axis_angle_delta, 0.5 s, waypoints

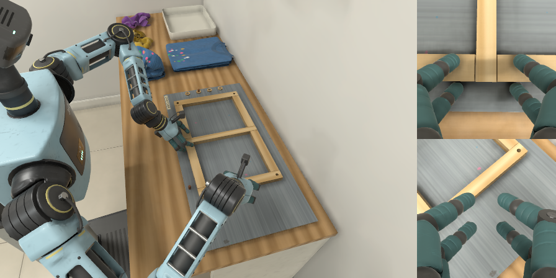R 523 -222 158, 45 44 -77, 70 -72 0, 23, tips 19 -19 131, 19 19 131, -19 19 131, -19 -20 131. L 442 105 36, 58 -4 -81, -8 -100 0, 56, tips 19 36 131, 19 -36 131, -19 -36 131, -19 36 131. Base. Camera 300 -558 798, 23 63 -75, 94 -33 1

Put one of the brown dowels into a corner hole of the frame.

right position: -2.8 -1.1 -1.9; rotation: -0.92 0.00 -0.40 0.3; gripper: 2.3; thumb: 0.0 0.0 0.0; index: 0.0 0.1 0.0; middle: 0.0 0.0 0.1; ring: 0.0 0.0 0.0
left position: -0.5 0.1 0.7; thumb: 0.0 0.1 0.0; index: 0.0 -0.1 0.0; ring: 0.0 0.0 0.0
